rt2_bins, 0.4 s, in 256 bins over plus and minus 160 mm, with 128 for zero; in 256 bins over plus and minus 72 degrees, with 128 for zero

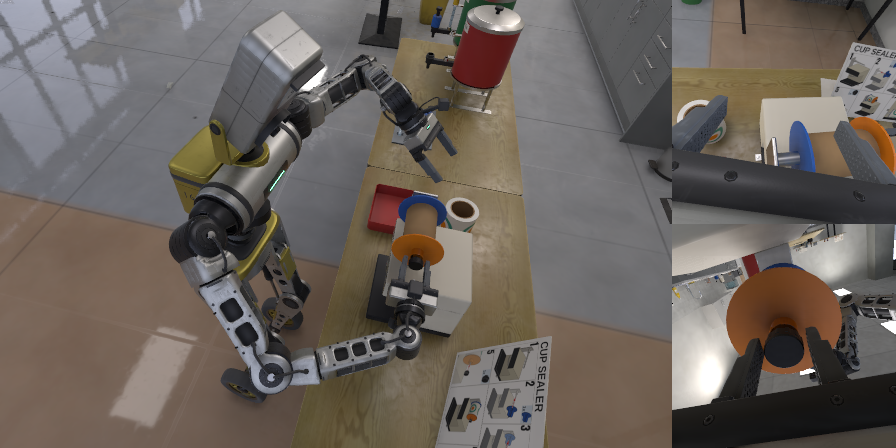R 474 20 320, -14 99 0, -99 -14 4, 44. L 464 247 460, 76 -10 -64, -13 -99 0, 110. Base. Camera 449 -582 1134, -19 61 -77, 93 36 5

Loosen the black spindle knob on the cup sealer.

0 128 127 128 111 212 120 152 128 128 128 128 128 128 0 128 128 128
